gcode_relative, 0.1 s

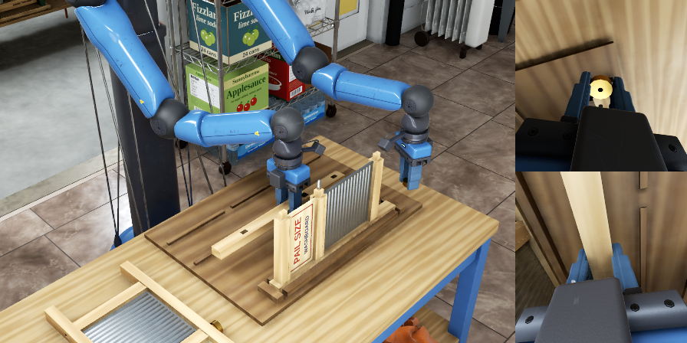R 560 -4 88, 4 0 -100, -99 -10 -4, 30. L 666 304 83, 4 0 -100, 94 -35 4, 29. Base. Camera 1513 -850 1055, -65 51 -56, 63 78 -1

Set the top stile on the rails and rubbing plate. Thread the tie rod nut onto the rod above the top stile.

T1 G91 G1 X3.0 Y1.2 Z18.9 A0.2 B-2.7 C0.0 S19.9
T2 G91 G1 X-9.0 Y5.2 Z14.1 A-0.2 B-2.4 C1.4 S19.2
